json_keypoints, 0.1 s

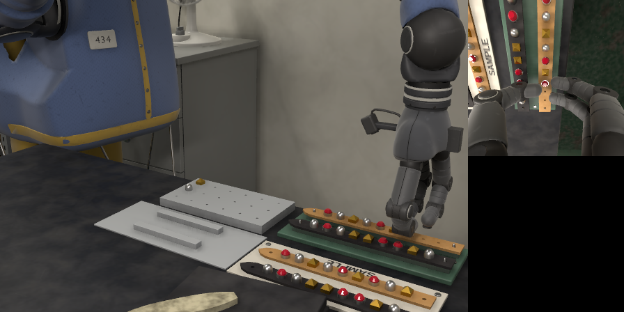R 975 -92 34, 0 0 -100, -14 99 0, 13, tips 0 -18 158, 15 17 160, -15 16 160. Base. Camera 1312 -801 396, -66 68 -32, 72 70 0
{"arm": {"points": [974.5, -91.8, 154.1, 977.0, -107.8, 34.1, 972.3, -75.4, 34.1], "thumb": [0.0, -18.5, 158.3], "index": [15.2, 17.1, 160.3], "middle": [-15.2, 16.4, 159.8]}, "base": [0.0, 0.0, 0.000]}

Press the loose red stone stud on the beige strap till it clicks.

{"arm": {"points": [967.9, -77.6, 157.7, 970.4, -93.8, 37.7, 965.6, -61.1, 37.7], "thumb": [0.0, -18.6, 158.2], "index": [15.2, 17.2, 160.2], "middle": [-15.2, 16.0, 160.2]}}
